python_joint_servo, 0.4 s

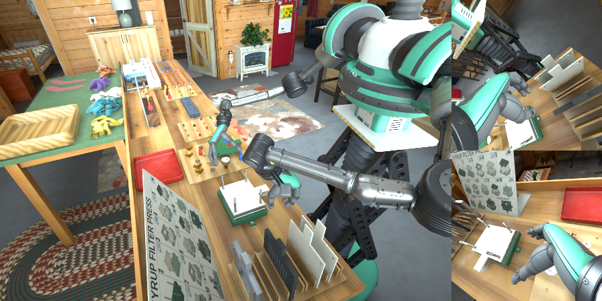R joints 24 31 -26 73 81 -66 2, 474 -143 114, -41 61 -68, 91 33 -25, 96, tips 15 -12 123, 21 106 124, 4 106 125, -13 107 122, -28 104 102. L joints 54 54 -66 101 96 -98 -122, 360 209 195, 17 -6 -98, 95 26 14, 34, tips 15 -22 124, 23 -71 125, 6 -71 125, -10 -40 66, -21 -39 59. Torso joints 437. Base. Camera 528 661 719, -5 -81 -58, -99 10 -5
right.servo_j([0.418, 0.543, -0.459, 1.282, 1.406, -1.144, 0.034])
right.gripper.move(0.096)
right.move_thumb(0.015, -0.012, 0.123)
right.move_index(0.021, 0.106, 0.124)
right.move_middle(0.004, 0.106, 0.125)
right.move_ring(-0.013, 0.107, 0.122)
right.move_little(-0.028, 0.104, 0.102)
left.servo_j([0.936, 0.935, -1.155, 1.766, 1.670, -1.711, -2.131])
left.gripper.move(0.034)
left.move_thumb(0.015, -0.022, 0.124)
left.move_index(0.023, -0.071, 0.125)
left.move_middle(0.006, -0.071, 0.125)
left.move_ring(-0.010, -0.040, 0.066)
left.move_little(-0.021, -0.039, 0.059)
torso.move(0.437)
base.move(0.000, 0.000, 0.000)

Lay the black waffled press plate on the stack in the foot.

right.servo_j([0.418, 0.543, -0.459, 1.281, 1.407, -1.144, 0.033])
left.servo_j([0.970, 0.979, -1.160, 1.475, 1.779, -1.850, -2.428])
